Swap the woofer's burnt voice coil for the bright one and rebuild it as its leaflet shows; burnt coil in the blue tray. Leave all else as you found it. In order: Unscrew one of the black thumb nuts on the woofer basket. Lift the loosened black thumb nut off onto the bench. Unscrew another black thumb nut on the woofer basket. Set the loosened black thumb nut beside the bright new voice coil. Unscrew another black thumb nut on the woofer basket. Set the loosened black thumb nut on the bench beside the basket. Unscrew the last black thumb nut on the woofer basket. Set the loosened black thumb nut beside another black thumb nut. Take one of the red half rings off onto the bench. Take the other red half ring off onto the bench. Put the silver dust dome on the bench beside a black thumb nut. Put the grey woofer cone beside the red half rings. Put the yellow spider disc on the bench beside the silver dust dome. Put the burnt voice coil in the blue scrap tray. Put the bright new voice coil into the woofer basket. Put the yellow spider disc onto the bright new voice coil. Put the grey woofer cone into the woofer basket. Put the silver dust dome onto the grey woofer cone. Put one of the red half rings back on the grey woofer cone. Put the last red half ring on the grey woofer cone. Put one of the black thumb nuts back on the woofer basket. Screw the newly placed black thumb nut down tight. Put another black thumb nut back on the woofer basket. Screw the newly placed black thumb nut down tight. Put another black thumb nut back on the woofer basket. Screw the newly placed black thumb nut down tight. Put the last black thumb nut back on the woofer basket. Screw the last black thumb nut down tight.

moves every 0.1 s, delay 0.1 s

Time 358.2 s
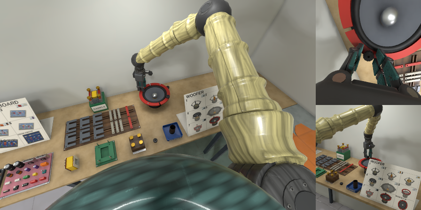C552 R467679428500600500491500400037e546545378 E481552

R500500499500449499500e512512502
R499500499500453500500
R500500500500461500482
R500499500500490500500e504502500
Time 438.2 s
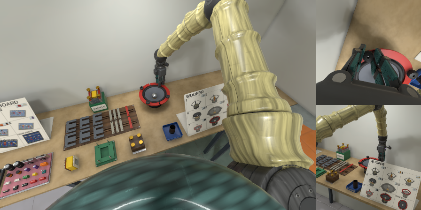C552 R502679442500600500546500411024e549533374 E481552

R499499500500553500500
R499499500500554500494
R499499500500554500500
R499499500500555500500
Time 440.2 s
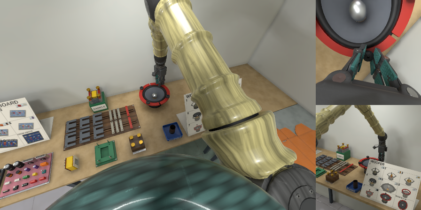C552 R502679442500600500444500583023e503530364 E481552

R500498500500530500500
R499498500500522500500
R499499499500489500500
R499499499500482500500
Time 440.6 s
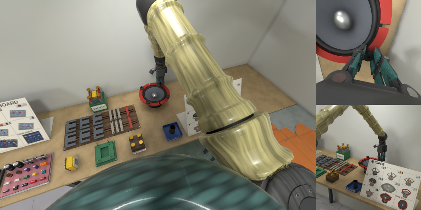C552 R502679442500600500479500598023e498531363 E481552

hold
hold
hold
R500499499500499500514
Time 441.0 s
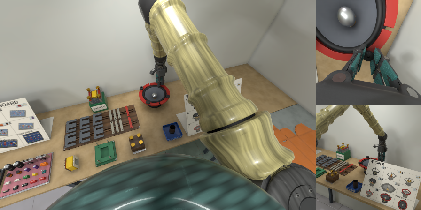C552 R502679442500600500467500594023e499531363 E481552

hold
hold
R500500500500500500500
R500495500
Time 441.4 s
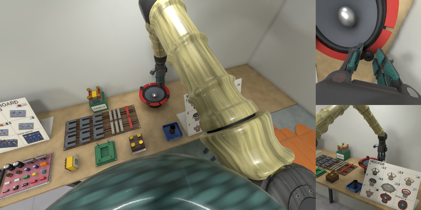C552 R502679442500600500466500594037e499530363 E481552

R500486499
R501474496
R504464492
R506460490500495500509
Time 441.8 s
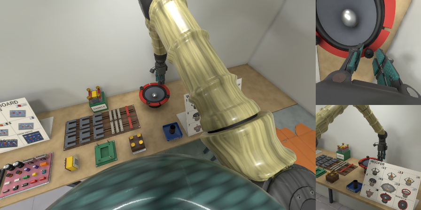C552 R502673441500600500466500594037e499526361 E481552

R508464487500484500500
R510470485499475500520
R510473484499469500500
R510475483500465500514
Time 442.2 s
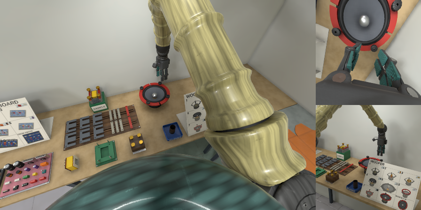C552 R506657436500600500447500585057e505510356 E481552

R511476481500464500500
R512476479500465499515
R513476478500465499500
R513477477499465500515
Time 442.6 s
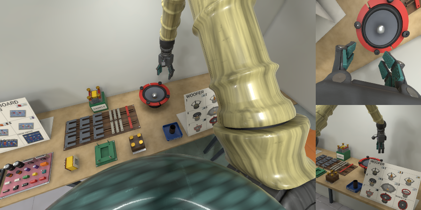C552 R511647428500600501411500545082e517496351 E481552

R514477477499465500500
R514477478500466500513
R513479479500469500500
R510483483499474499506
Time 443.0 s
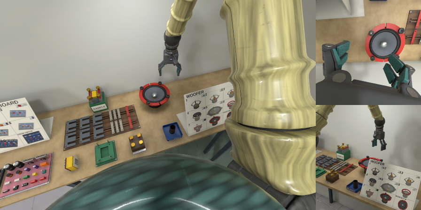C552 R518635417499600501401499487108e536482343 E481552

R507488488499482499500
R503493494499490500500
R501497498
hold
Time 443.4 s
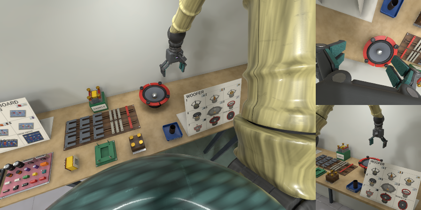C552 R520631412500600500407500463112e542479340 E481552

R500500500500500500500
hold
hold
hold
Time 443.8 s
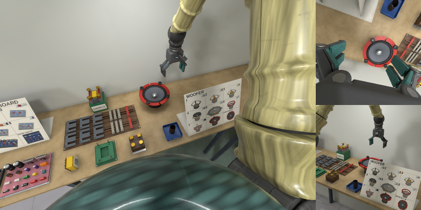C552 R521631412500600500407500463112e542479340 E481552

hold
hold
hold
hold
